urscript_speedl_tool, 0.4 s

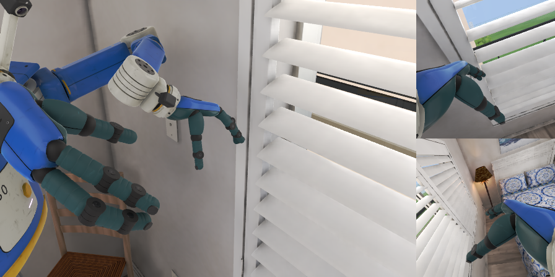R -75 179 290, 78 54 30, 29 11 -95, 96, tips 15 -12 123, 21 106 124, 4 106 125. L 18 356 637, 37 90 -23, -72 12 -69, 96, tips 15 12 123, 21 -106 124, 4 -106 125. Camera 1772, -1 46 89, 100 2 0

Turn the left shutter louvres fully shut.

speedl(in_tool([0.001, 0.002, 0.000, 0.00, 0.00, 0.00]), a=5) # right
rq_move(0) # right
set_thumb([0.000, 0.000, 0.000]) # right
set_index([0.000, 0.000, 0.000]) # right
set_middle([0.000, 0.000, 0.000]) # right
speedl(in_tool([0.109, 0.003, 0.108, 0.28, -0.32, 0.56]), a=5) # left
rq_move(0) # left
set_thumb([0.000, 0.000, 0.000]) # left
set_index([0.000, 0.000, 0.000]) # left
set_middle([0.000, 0.000, 0.000]) # left
